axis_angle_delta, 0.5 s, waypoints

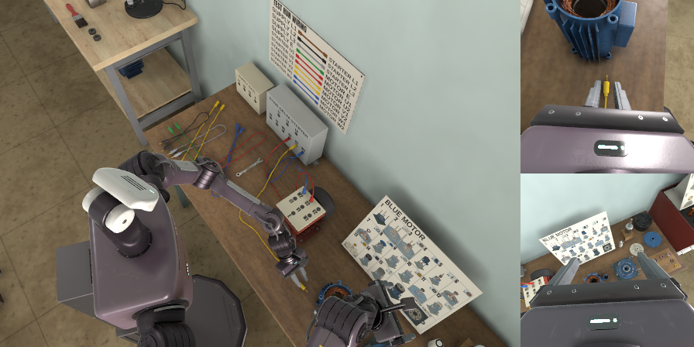R 611 -284 541, 68 0 -73, 0 -100 0, 110. L 489 -53 61, 26 -55 -79, -90 -43 0, 23. Base. Camera 251 -364 1520, 13 47 -87, 96 -26 0

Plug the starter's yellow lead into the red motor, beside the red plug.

right position: 0.0 0.0 0.0
left position: 0.2 -0.4 -4.4; rotation: -0.64 -0.75 0.18 0.4
base: 0.0 0.0 0.0
